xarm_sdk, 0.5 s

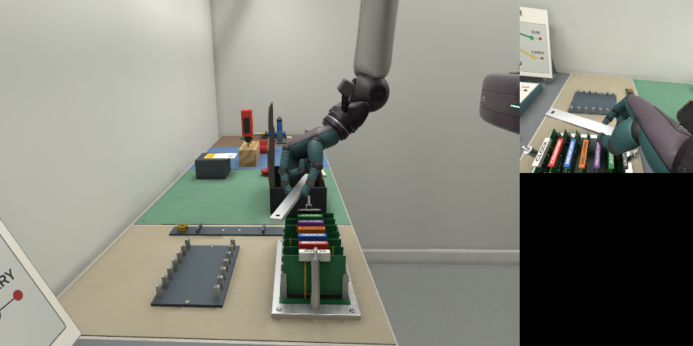R 465 -30 160, 10 49 -87, 98 -20 0, 7, tips 15 32 124, 15 62 125, 7 45 63, -10 42 56, -22 41 51. Base. Camera 410 644 385, 18 -95 -27, -98 -17 -3
arm.set_servo_cartesian([465.4, -30.1, 160.2, 179.7, -29.8, 78.8])
arm.set_gripper_position(59)
arm.move_thumb(14.6, 31.9, 124.1)
arm.move_index(15.3, 61.7, 125.4)
arm.move_middle(6.9, 45.3, 62.9)
arm.move_ring(-10.4, 42.1, 56.1)
arm.move_little(-21.8, 41.3, 51.1)
base.move(0.0, 0.0, 0.0)

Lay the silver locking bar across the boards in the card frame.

arm.set_servo_cartesian([436.3, -0.8, 151.7, 179.8, -30.1, 95.4])
arm.set_gripper_position(0)
arm.move_thumb(16.0, 44.9, 120.6)
arm.move_index(17.4, 48.6, 121.3)
arm.move_middle(6.9, 45.4, 62.8)
arm.move_ring(-10.6, 42.4, 55.7)
arm.move_little(-21.1, 40.5, 51.3)
base.move(-0.1, 0.1, 0.0)
